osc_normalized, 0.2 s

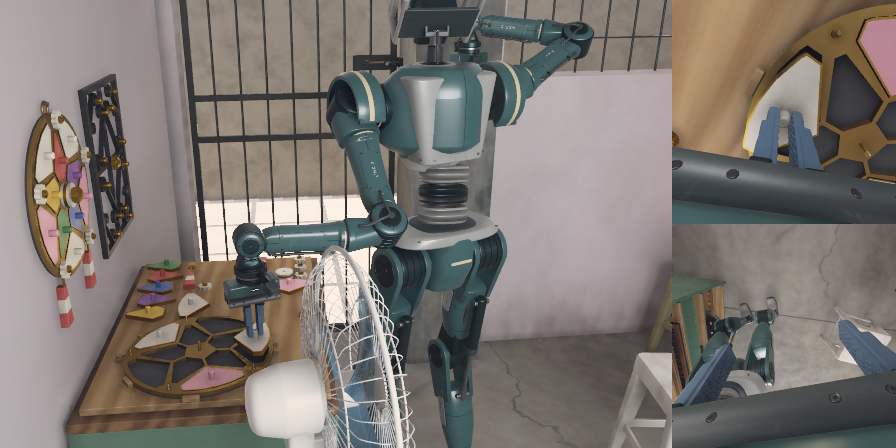R 284 -304 455, 0 0 -100, 0 -100 0, 110. L -125 553 67, 0 -1 -100, 6 100 -1, 11. Base. Camera -1289 934 753, 84 -42 -34, -45 -89 -1

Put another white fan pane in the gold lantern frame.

[0.000, 0.000, 0.000, 0.000, 0.000, 0.000, -1.00, -0.023, 0.017, -0.013, -0.001, 0.001, 0.050, 1.00, 0.000, 0.000, 0.000]
